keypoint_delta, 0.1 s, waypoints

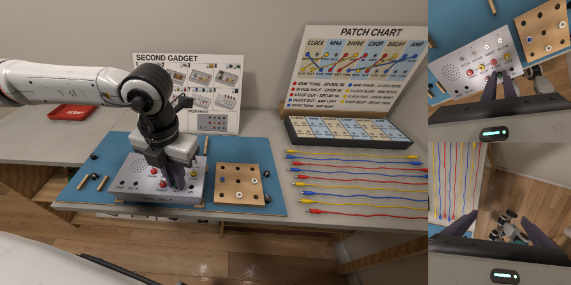R 437 203 22, 0 100 0, 3 0 -100, 128. L -98 374 230, 0 100 -1, 94 0 -33, 16. Base. Camera 458, 0 70 71, 100 0 0

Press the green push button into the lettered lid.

R501500501499501499499500499 L500499500515500497486499506 B500500500
